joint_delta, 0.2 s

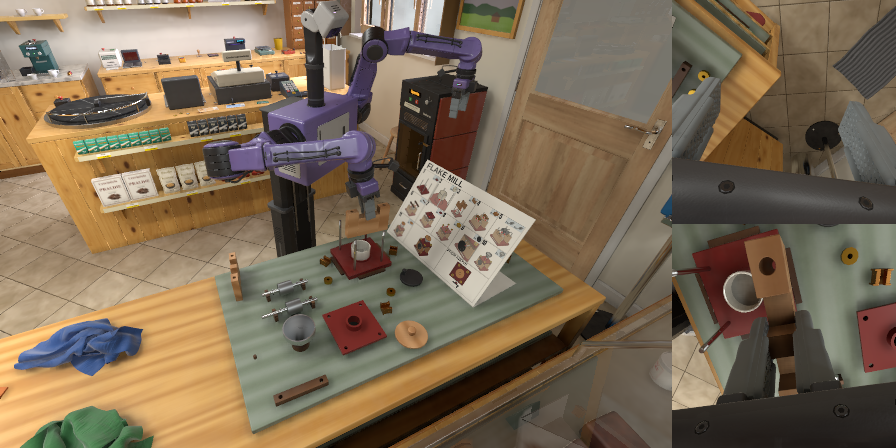R joints 145 70 49 117 83 99 -45, 447 -280 261, 11 16 -98, 83 -56 0, 20. L joints 162 -17 -36 93 54 -98 -6, 459 365 379, 0 0 -100, 0 100 0, 94. Torso joints 793. Base. Camera 843 -996 816, -47 66 -59, 82 58 -1

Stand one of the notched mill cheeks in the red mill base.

R465486507523518441518480 L502499501501501499501500 B500500500
